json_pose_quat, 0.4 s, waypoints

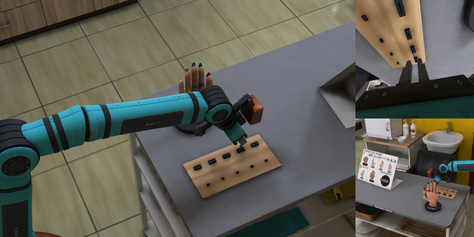R 788 203 72, 40 13 -91, -31 95 0, 15. Camera 501 -905 1480, 6 65 -75, 99 -13 -4
{"arm": {"position": [0.788, 0.203, 0.072], "rotation": [0.215, -0.153, 0.964, 0.035], "gripper": 0.015}}

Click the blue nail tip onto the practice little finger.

{"arm": {"position": [0.788, 0.203, 0.043], "rotation": [0.215, -0.148, 0.965, 0.033]}}
